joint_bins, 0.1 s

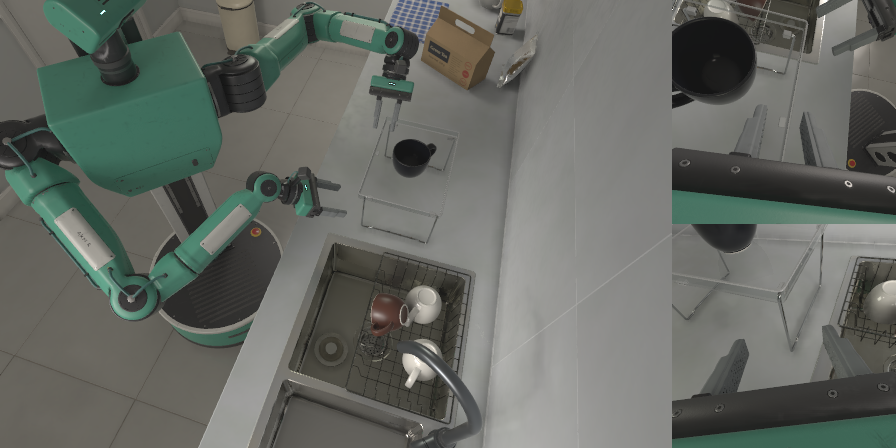R joints 62 -11 -87 102 -157 54 45, 370 373 966, 27 84 -47, 95 -30 1, 77. L joints 103 133 -87 120 123 -81 126, 264 567 1058, 50 -46 -74, -67 -74 0, 35. Torso joints 610. Camera 929 59 1840, -48 26 -84, 47 88 1

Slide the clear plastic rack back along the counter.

129 129 129 132 129 131 128 178 128 129 126 131 128 130 128 81 128
